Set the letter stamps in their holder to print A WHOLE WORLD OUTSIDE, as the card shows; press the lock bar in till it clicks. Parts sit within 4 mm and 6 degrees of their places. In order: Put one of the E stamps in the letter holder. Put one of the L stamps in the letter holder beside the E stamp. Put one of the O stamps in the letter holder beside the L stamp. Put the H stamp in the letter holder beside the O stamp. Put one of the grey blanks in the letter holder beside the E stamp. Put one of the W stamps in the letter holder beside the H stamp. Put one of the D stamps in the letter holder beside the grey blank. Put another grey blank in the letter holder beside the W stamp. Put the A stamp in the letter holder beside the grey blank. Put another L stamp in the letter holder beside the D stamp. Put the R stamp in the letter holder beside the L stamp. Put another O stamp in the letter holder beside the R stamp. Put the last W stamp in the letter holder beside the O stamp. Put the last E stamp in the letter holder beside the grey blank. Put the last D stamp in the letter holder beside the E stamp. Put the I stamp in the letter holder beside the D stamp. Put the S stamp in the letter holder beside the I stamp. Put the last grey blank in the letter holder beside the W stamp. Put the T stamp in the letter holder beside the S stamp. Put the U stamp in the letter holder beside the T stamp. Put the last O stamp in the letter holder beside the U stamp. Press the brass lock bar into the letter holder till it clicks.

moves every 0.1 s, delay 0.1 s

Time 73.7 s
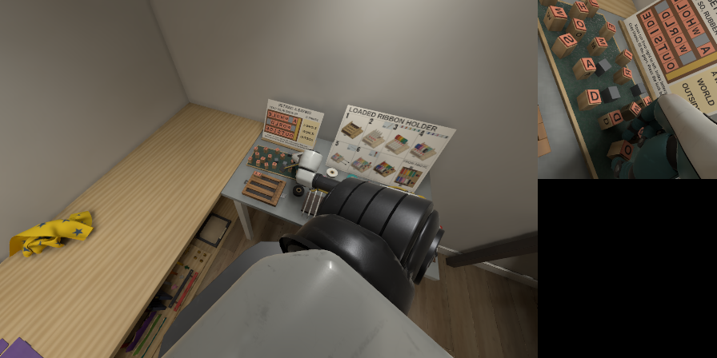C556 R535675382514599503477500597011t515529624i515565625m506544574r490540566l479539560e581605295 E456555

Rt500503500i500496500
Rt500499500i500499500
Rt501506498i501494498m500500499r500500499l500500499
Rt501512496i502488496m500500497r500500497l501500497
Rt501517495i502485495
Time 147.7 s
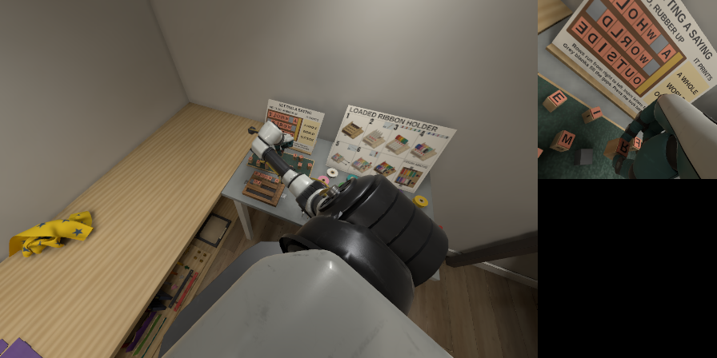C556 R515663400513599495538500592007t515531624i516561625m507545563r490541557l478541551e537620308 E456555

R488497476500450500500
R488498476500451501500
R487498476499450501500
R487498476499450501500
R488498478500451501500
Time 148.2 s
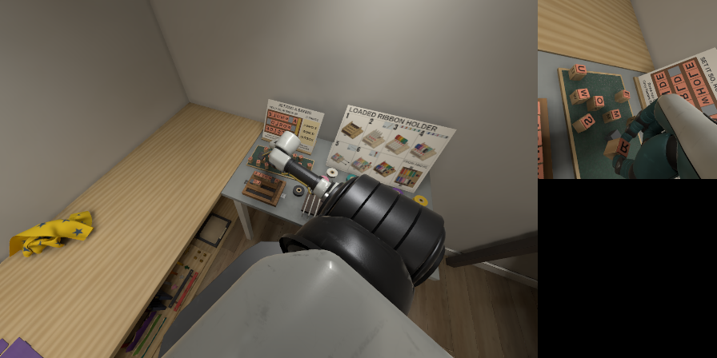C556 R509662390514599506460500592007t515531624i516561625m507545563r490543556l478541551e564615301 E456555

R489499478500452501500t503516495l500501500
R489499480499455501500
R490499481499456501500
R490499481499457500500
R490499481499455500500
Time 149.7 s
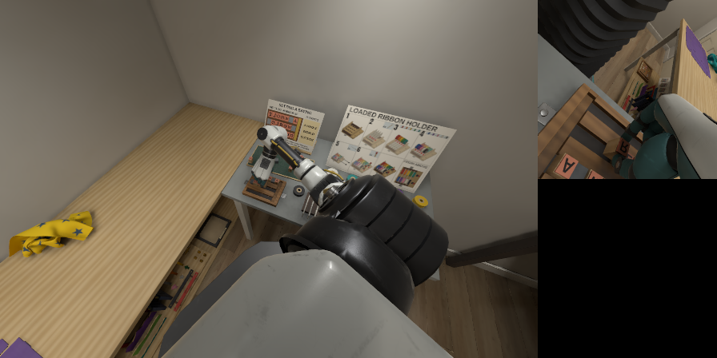C556 R494669360487599506461501408007t516531624i516561625m507545563r490543556l478542551e544615313 E456555

hold
hold
hold
hold
R499499500
hold
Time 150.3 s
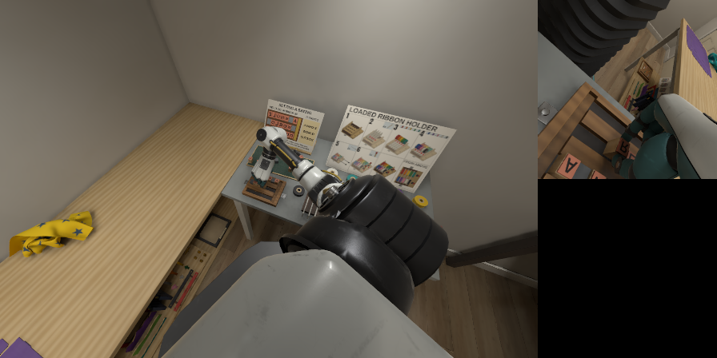C556 R493671360487599506461500408007t516531624i516561625m507545563r490543556l478542551e543616313 E456555

hold
hold
R498499500
R496501500500501500500
R497503500
R498504499500501500500
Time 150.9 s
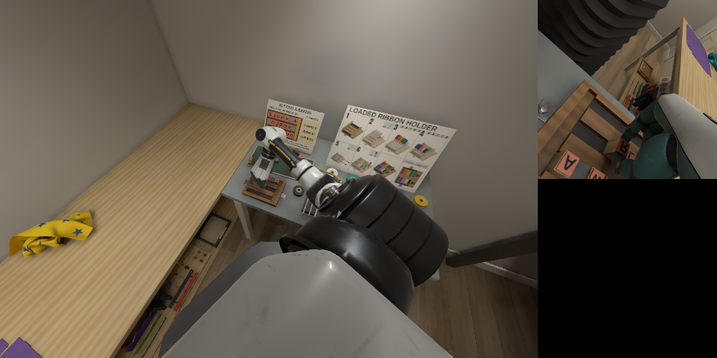C556 R492671361487599506460500408007t516531624i516561625m507545563r490543556l478542551e542616313 E456555

R499505499
R499504500
R498502500
R497499500
hold
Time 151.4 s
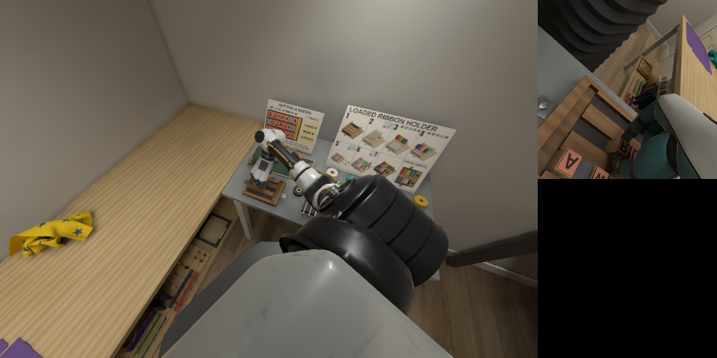C556 R492674361487599506460500409007t516531624i516560625m507545563r490543556l478542551e540616313 E456555

hold
hold
Rt501509498i500492498
Rt499500500i500499500
Rt500498500i500502500
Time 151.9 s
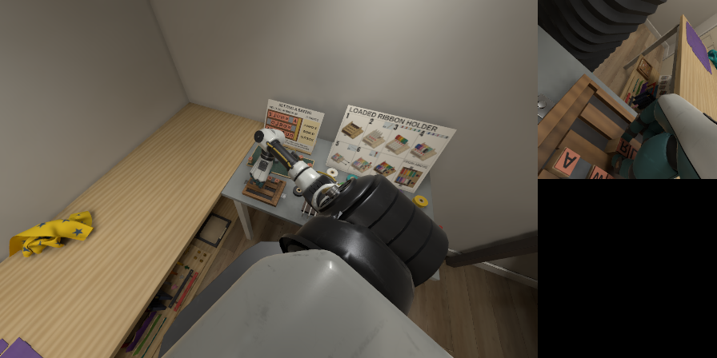C556 R491674361487599506460500409007t516531624i516561625m507545563r490543556l478542551e539616313 E456555

Rt500497500i500503500
hold
hold
Ri500502500m500500502r500498504l501498502
Rm500499507r500499503l500499503
Rt499499500i499502500m500500505r500498507l501498505
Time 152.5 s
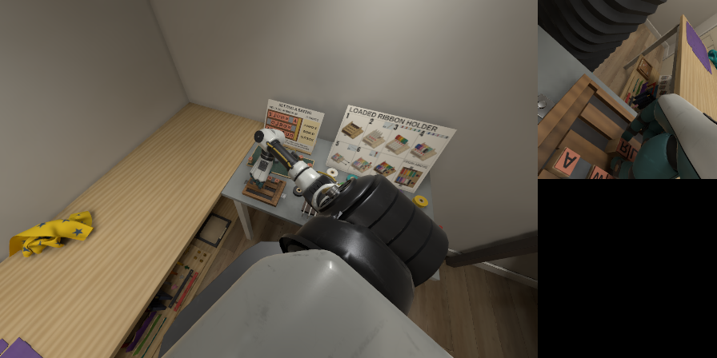C556 R491674361487599506460500409012t516528624i516565626m507545564r490543557l478542551e539616313 E456555

R499498499m500500503l500499503
R499492500m500500502r500500504l500500502
R500481500500501500500r500500502l500500502
R500476510499512498500m499500502r500500502
R500482526497531495500m499500502
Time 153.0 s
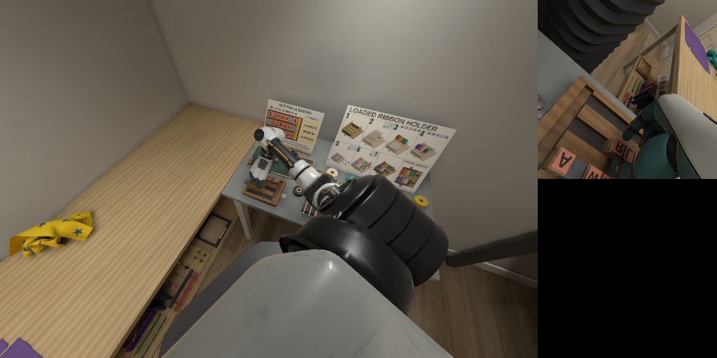C556 R491672361487599506459500409013t515527624i515567626m507544569r490541564l478540556e541616313 E456555

R499490538495544494500m500500502r500500502l501500501
R499494542494548495500m500500502l501500501
R499496543493549496500m500500502
R500498543493550497500m500500502l500499501
R501500543493549498500m500500502
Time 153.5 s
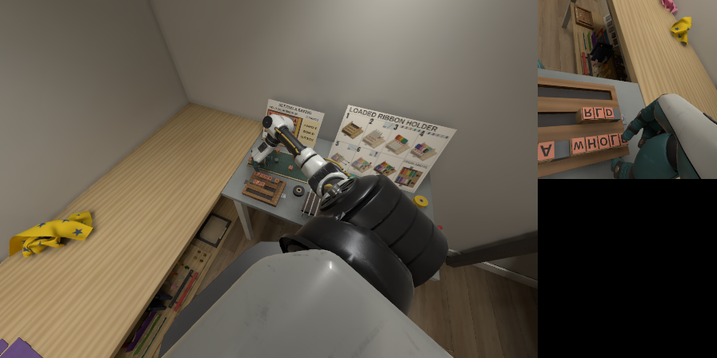C556 R491666380500600500408500460013t515527624i515567626m506543572r490541566l479540559e543609320 E456555

R501502542492548500500
R501505537494542501500
R501510525496530501500
R501510513498517500500
R500504505500507500500
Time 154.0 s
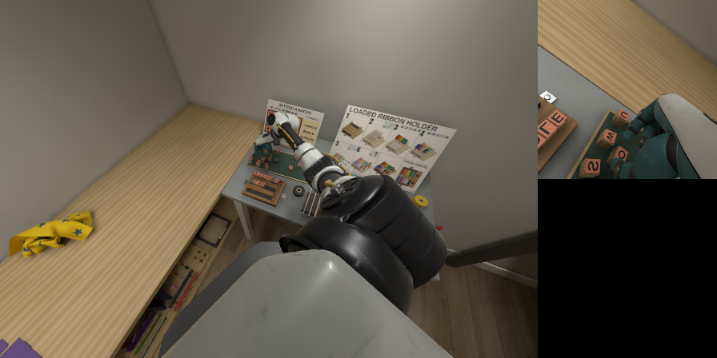C556 R492668399496599488405500531013t515527624i515567626m506543574r490541566l478539559e539607324 E456555

hold
hold
hold
hold
hold
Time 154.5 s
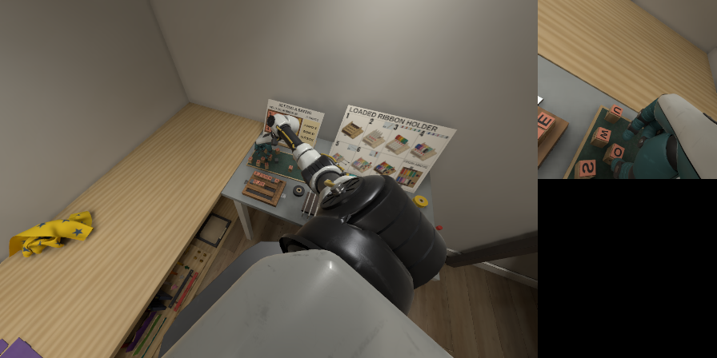C556 R492670401494599487409500541013t515527624i515567626m506543574r490541566l478539559e538607324 E456555

R500498498
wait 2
R501504498
R501510498
R500511498
R499507498
R500502498
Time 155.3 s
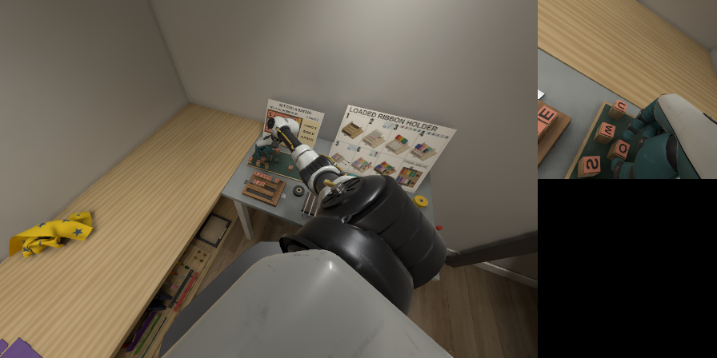C556 R492673401494599487409500541013t515527624i515567626m506543574r490541566l478539559e536607324 E456555

hold
hold
R500498499
hold
hold
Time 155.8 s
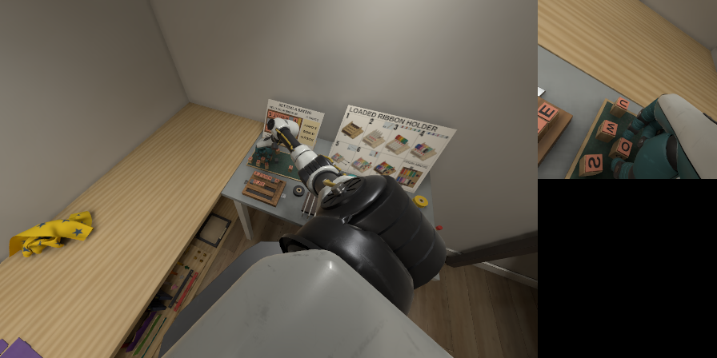C556 R492675401494599487409500541013t515527624i515567626m506543574r490541566l478539559e535607324 E456555

Rt500504500i501494500
hold
Ri500494500
Rt500499500
Rt501505499i501492498m500500499r500500499
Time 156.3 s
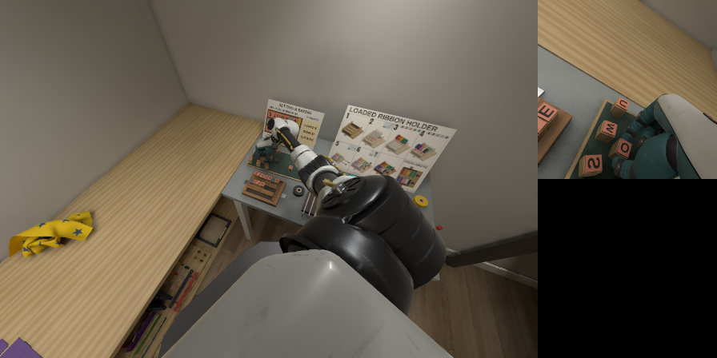C556 R492675401494599487409500541008t515529624i515562626m506543574r490541566l478539559e535607324 E456555

Rt501512496i502487495m500500497r500500497l501501498
Rt502518495i503484494
R500497498m500500497r500500497l501501497
Rt501518495m500500497r500500497
R500497499i502484494m500500497l500500498
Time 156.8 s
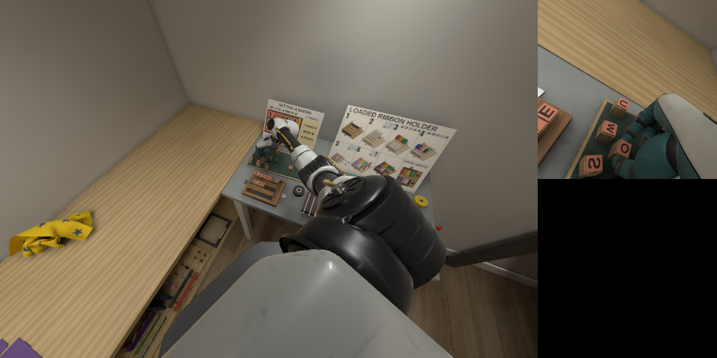C556 R492675401494599487409500541006t515530624i516560625m506544571r490541563l479540556e535607324 E456555

R500495499t501517495m500500497r500500497l500500498
R500487499
R500478498m500500497r500501497l500501498
R500473497500502500500
R501474493500505500500m500500497r500501497l500501498
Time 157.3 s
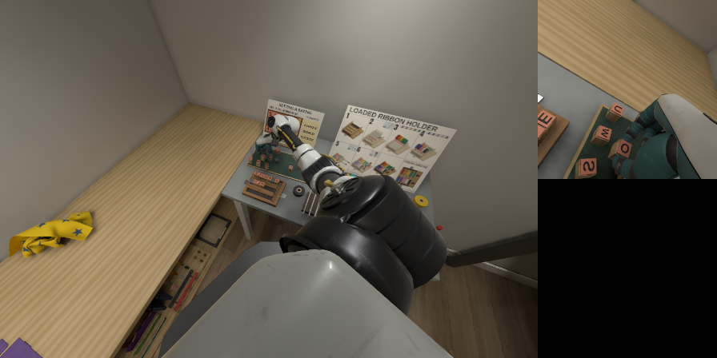C556 R492669401494599487409500541006t515531624i516560625m507544567r490541559l478541553e538607324 E456555

R503481487500513500500
R503489479500521500500m500501498r500501498l500501498
R503494473500526500500
R503496470500528500500
R503497469500530500500
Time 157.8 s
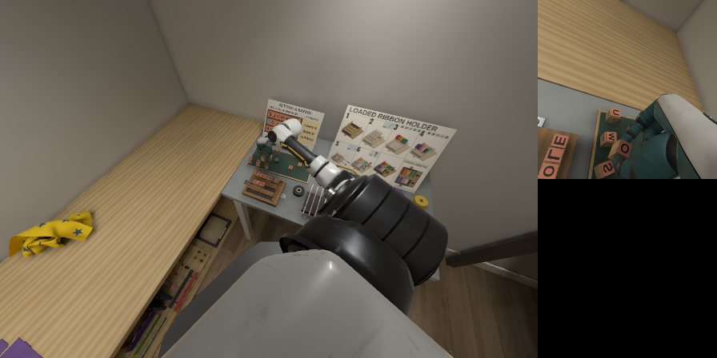C556 R493662392491599490427500568007t515531624i516560625m507545564r490542556l478542551e554611313 E456555

R503498468500532501500
R503499465500536501500
R504500462500539500500
R505501458500543500500
R505502457500544500500
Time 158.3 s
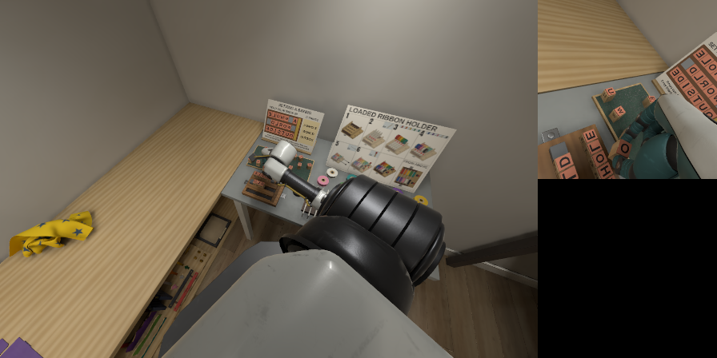C556 R495662376486599497475500597007t515531624i516560625m507545564r490542556l478542551e560620293 E456555

R504508461499541499500
R503514467499535499500
R501519480499521499500
R500522492
R499514500
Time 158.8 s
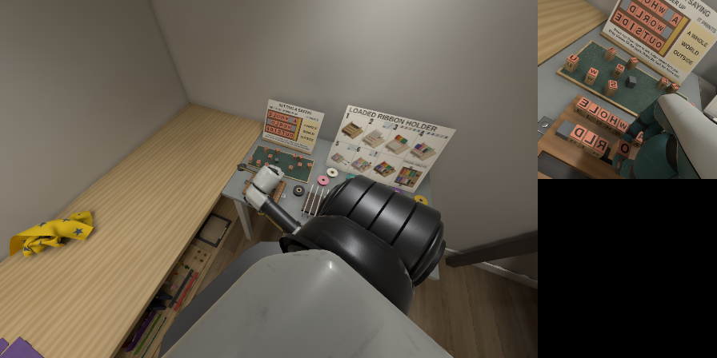C556 R498668359487599506539500592007t515531624i516560625m507545564r490542556l478542551e543631270 E456555

R499505500
hold
hold
hold
hold
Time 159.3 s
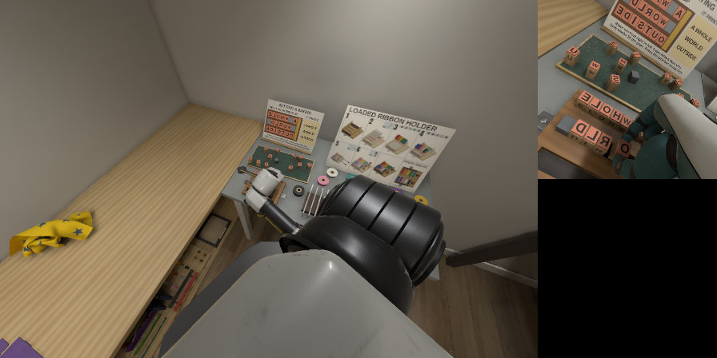C556 R498671359487599506539500592007t515531624i516560625m507545564r490542556l478542551e542631269 E456555

R498499501
hold
hold
hold
R499500500500501500500
R499501501500502500500
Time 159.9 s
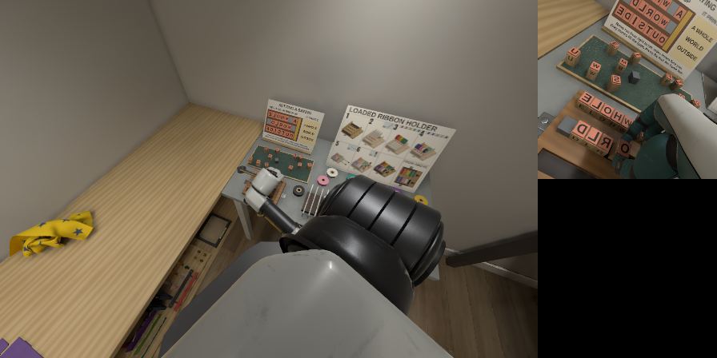C556 R497671359487599505539500592007t515531624i516560625m507545564r490542556l478542551e542631269 E456555

R499503501500502500500
R499505500
R498505500
R498505500
R497502501
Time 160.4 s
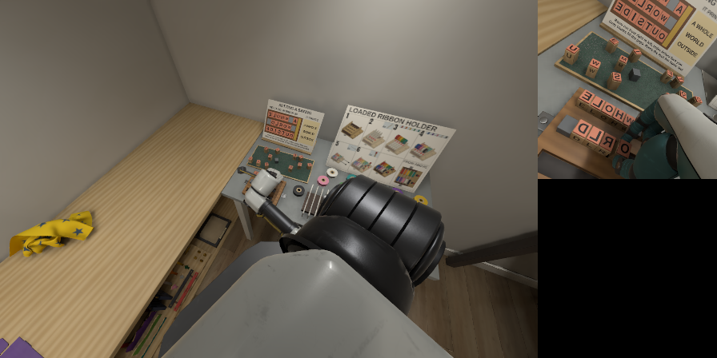C556 R497673360487599506541500591007t515530624i516560625m507545564r490542556l478542551e541632269 E456555

R497500501
R497499500
hold
hold
Rt502513496i502488496m500500499
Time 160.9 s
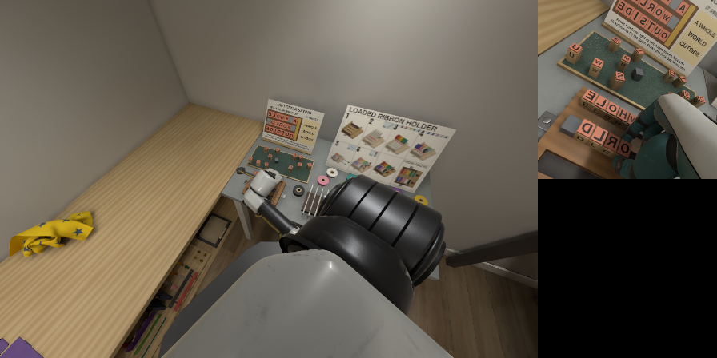C556 R496674360487599506541500591007t515531624i516560625m507545564r490542556l478542551e539632269 E456555

Rt501505499i501496499
Rt500499500i500501500m500500501
Rt500497500i500503500m500500501
Rt500496500i500503500
hold
Rt500499500i499503500m500500502r500499502l500499501
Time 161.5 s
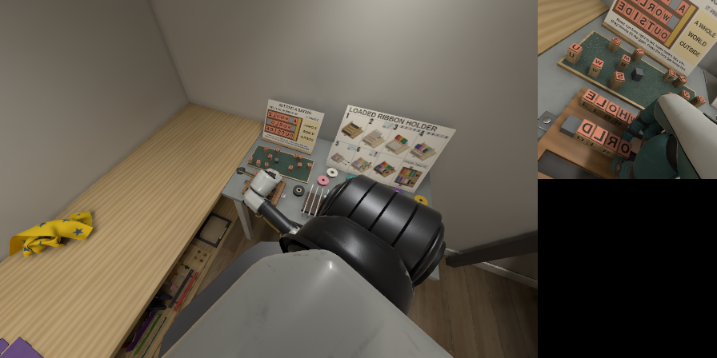C556 R496674360487599506541500591011t515528624i516563625m507545564r490542556l478542551e539632269 E456555

Rr500500504l500498504
Rm500498505r500499503l501497504
R499498500i500501500m500499504r500499506l501499505
R499496500
R499488500m500500502r500499505l500500503
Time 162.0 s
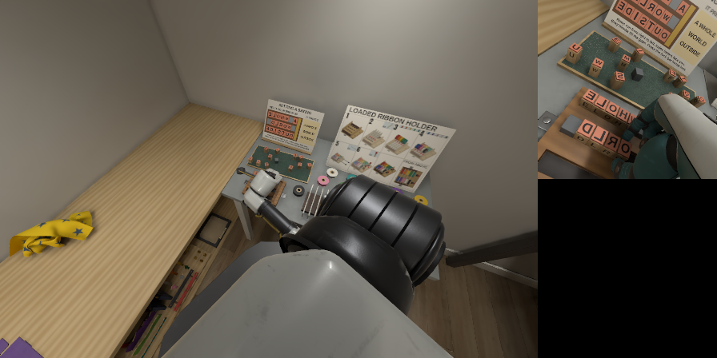C556 R496674360487599506541500591013t515526624i515566626m507543568r490541561l478539555e539632269 E456555

R501479501m499500502r500500502
R506475511500502499500m499500502r500500502l500500502
R514475523499505497500m500500502
R521481537498507496500m500500502l501500501
R527487546498509496500m500500502
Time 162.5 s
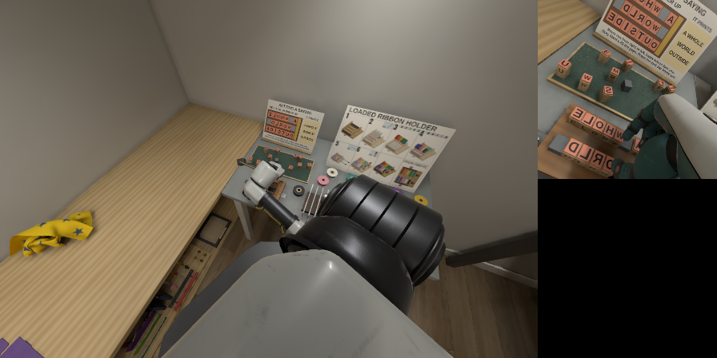C556 R500665365489599506544500590014t515526624i515567626m506543571r490540566l478539559e542631276 E456555

R529491550498510496500m500500502
R530491550498510495500
R530493549497510495500
R528496545497509496500
R521501535499507497500
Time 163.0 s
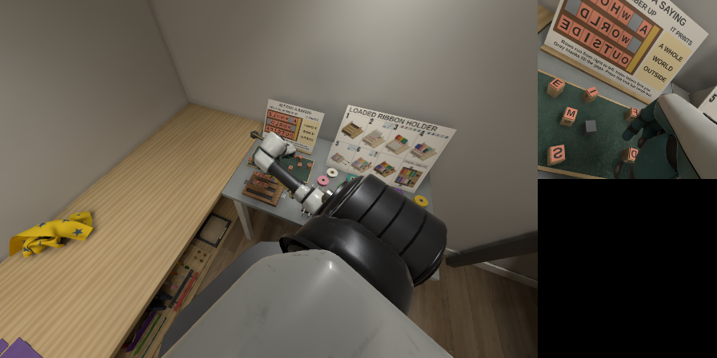C556 R515661390497600502559500581014t515527624i515567626m506543573r490540566l479539559e546622301 E456555

R514504522500505498500
R506503509500502499500
hold
hold
hold
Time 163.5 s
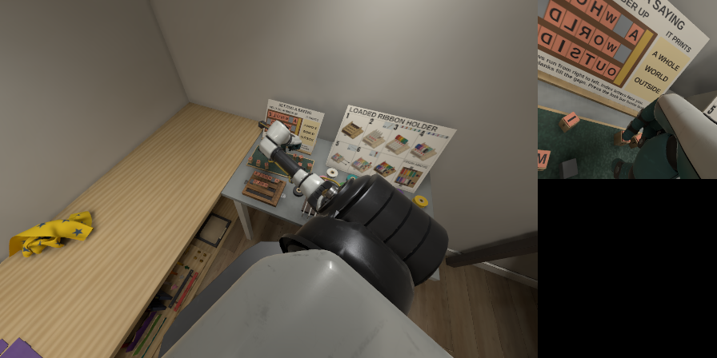C556 R522662401500600500565500576014t515527624i515567626m506543574r490540566l479539559e543618309 E456555

R500499499
hold
B503502501
B512509503
B523518506
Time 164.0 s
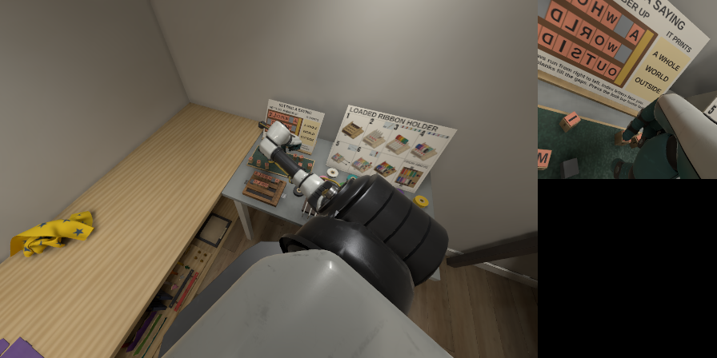C556 R522662401500600500565500576014t515527624i515567626m506543574r490540566l479539559e542618309 E456555

B531525509
B535528511
B534527510
B527521508
B516512505
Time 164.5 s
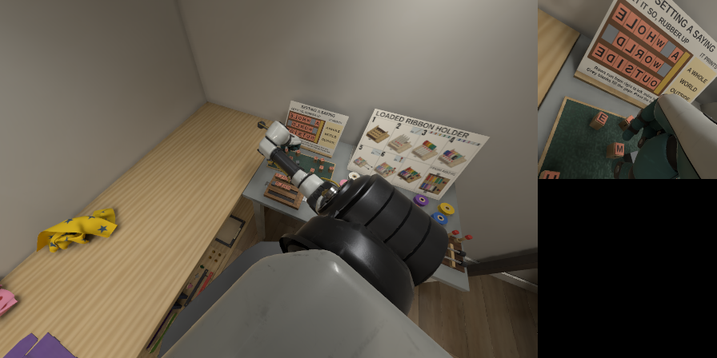C556 R522662401500600500565500576014t515527624i515567626m506543574r490540566l479539559e544618309 E456555

hold
hold
hold
hold
hold
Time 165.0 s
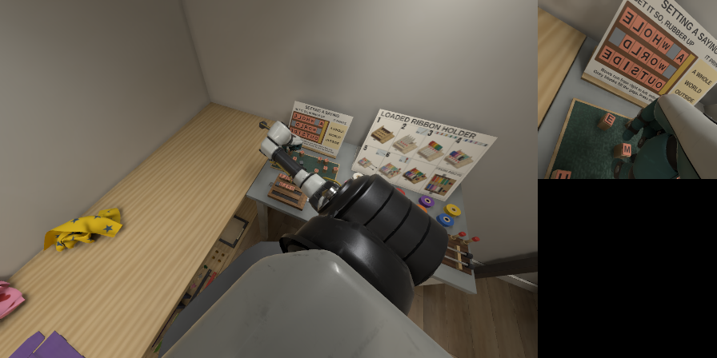C556 R522663401500600500565500576014t515527624i515567626m506543574r490540566l479539559e542618309 E456555

hold
hold
hold
hold
hold
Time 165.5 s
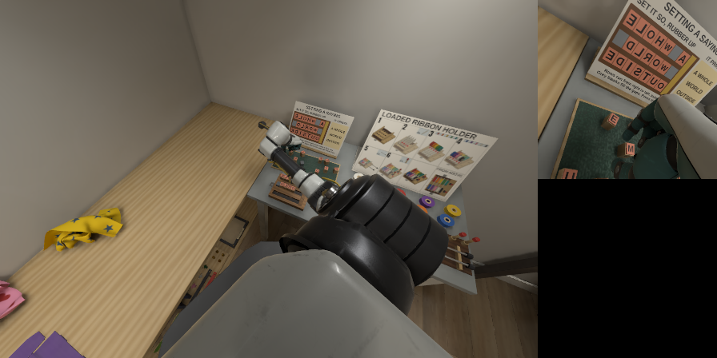C556 R523662401500600500565500576014t515527624i515567626m506543574r490540566l479539559e543618309 E456555

R497499493500493500500
R494501488500486500500
R492507482500478500500
R491513479500474500500
R493515482500479500500
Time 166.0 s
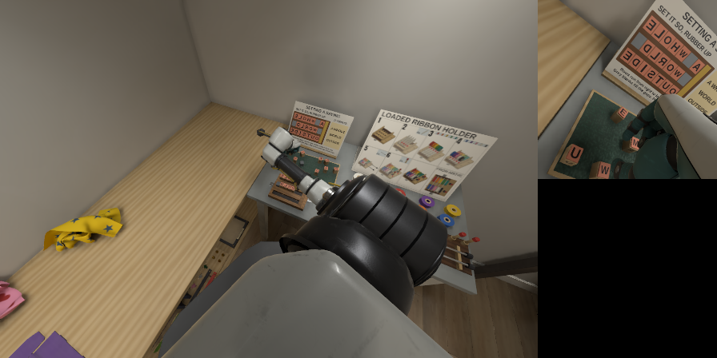C556 R520665396500600500545500589014t515527624i515567626m506543574r490540566l479539559e549619304 E456555

R495513489500487500500
R497507495500493500500
hold
hold
hold
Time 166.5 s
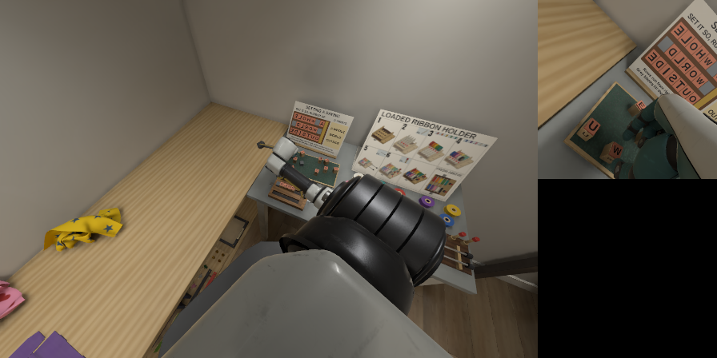C556 R518670392500600500528500596014t515527624i515567626m506543574r490540566l479539559e554620299 E456555

R500505500
R500511500
R499512499
R499508499
R499504499
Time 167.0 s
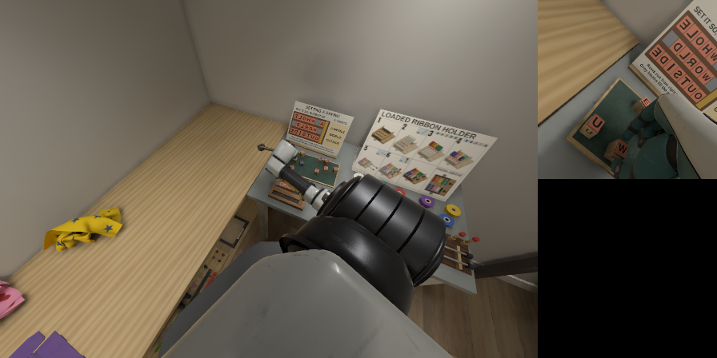C556 R518674392500600500529500596014t515527624i515567626m506543574r490540566l479539559e553621298 E456555

hold
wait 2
Rt500505500i500494500
hold
Ri500494500
Rt500499500
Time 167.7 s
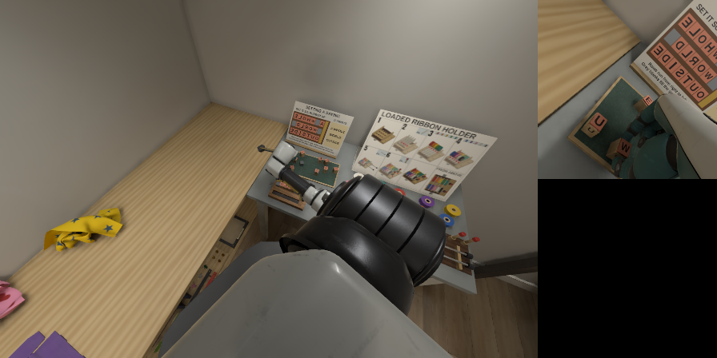C556 R518675392500600500529500596009t515530624i515563626m506543574r490540566l479539559e552622298 E456555

Rt501506499i501492498r500500499
Rt501513496i502487495m500500497r500500497l500500497
Rt502518494i503484493
Ri503485494m500500497r500500497
Rt502518495i503484495m500500497r500500497l501501498
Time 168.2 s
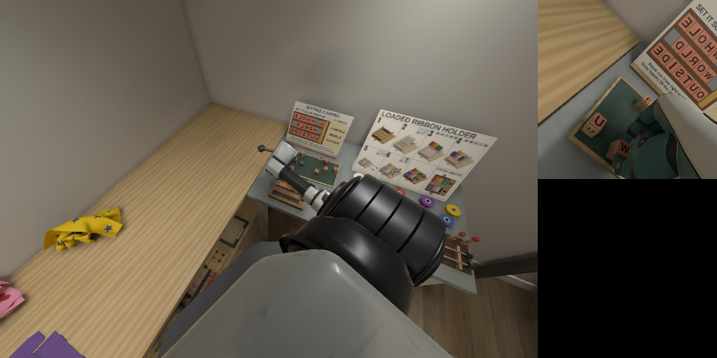C556 R518675392500600500529500596007t515530624i516560625m507543572r490540564l479539558e552622298 E456555

Rt502517495m500500497r500500497l501501498
Ri502483494m500500497r500500497l501501498
Rm500500497r500500497l500500498
R499492500
R499481499m500500497r500501497l500500498
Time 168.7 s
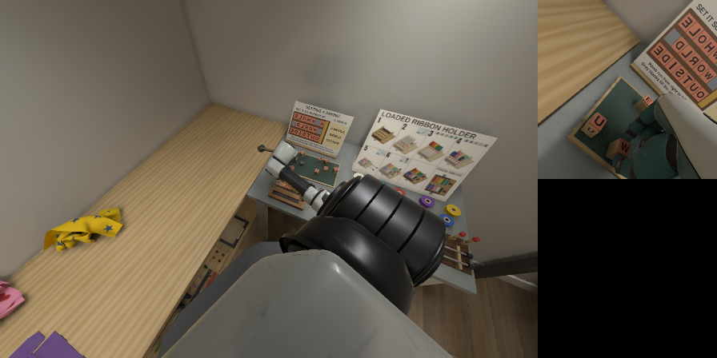C556 R518675392500600500529500596006t515532624i516561626m507543567r490540560l479540554e552622298 E456555

R501473495
R504471488500501500500
R509476474500503500500m500501498r499501499l500501499
R515485456500505500500
R519494443500507500500
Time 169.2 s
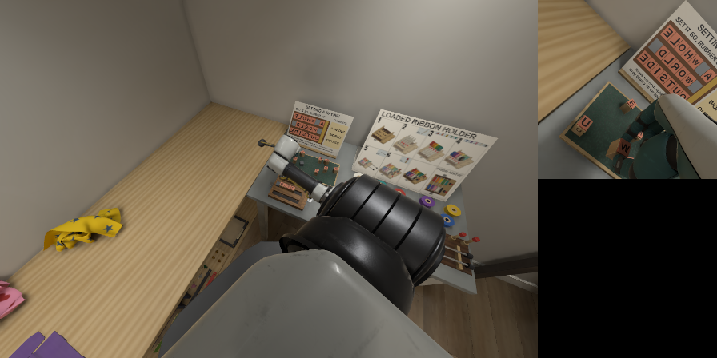C556 R520664387500600500531500595006t515531624i515561625m507544564r490541557l479541552e561618297 E456555

R520498439500508500500r500502499
R519503442499507500500
R517509447499506500500
R512516461499505500500
R505521482
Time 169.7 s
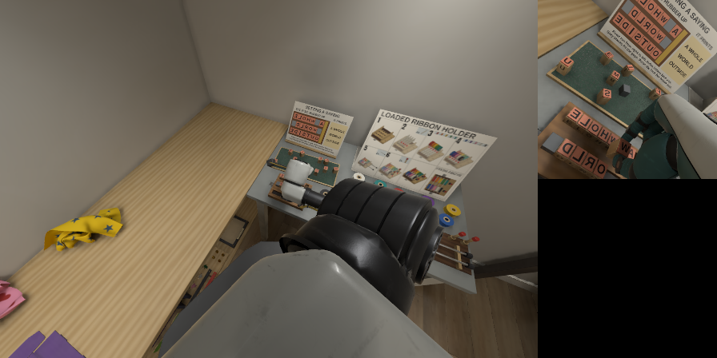C556 R530664358500600501542499591006t515531624i515561625m507544563r490543556l478541551e580612281 E456555

R500518496
R498509500
hold
hold
hold
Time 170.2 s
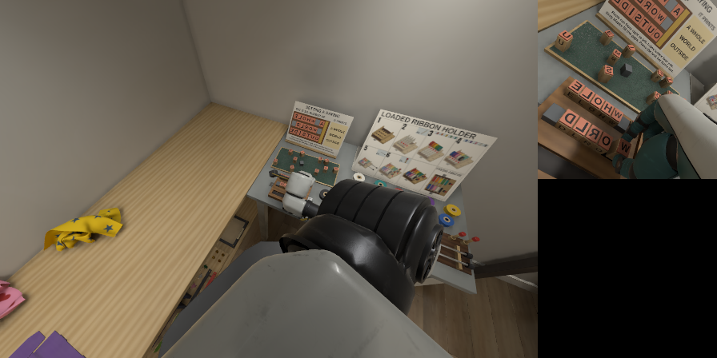C556 R532671353500600500544500590006t515531624i515561625m507544563r490543556l478541551e578615273 E456555

R499499500
R498501501
R498503501
R498505501
R498505500
